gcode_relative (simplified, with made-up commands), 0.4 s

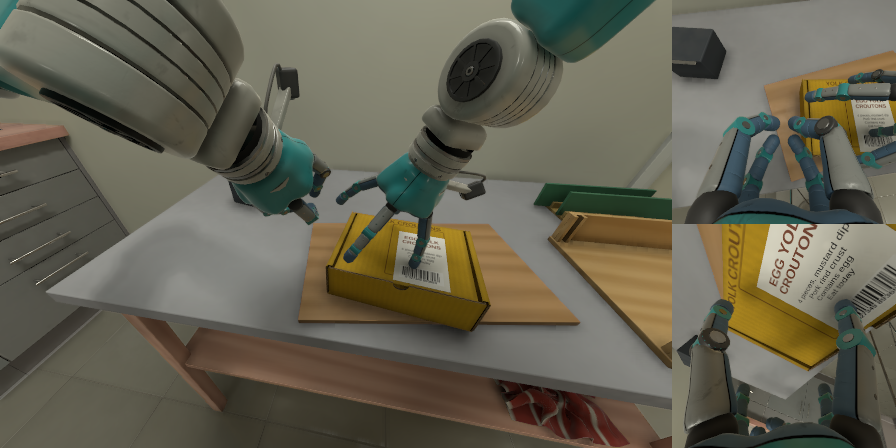R 442 48 115, 13 39 -91, -94 33 1, 126, tips 0 -73 123, 73 0 123, 0 73 123, -73 0 123. L 408 150 170, 70 0 -71, 50 -72 49, 18, tips 0 16 123, 15 0 123, 0 -16 123, -16 0 123. Base. Head 17 35. Camera 160 26 321, 78 24 -58, 30 -96 0

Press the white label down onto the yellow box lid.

T1 G91 G1 X1.5 Y0.0 Z-0.7
T2 G91 G1 X0.0 Y0.0 Z0.0 A0.0 B0.0 C0.0 S18.2
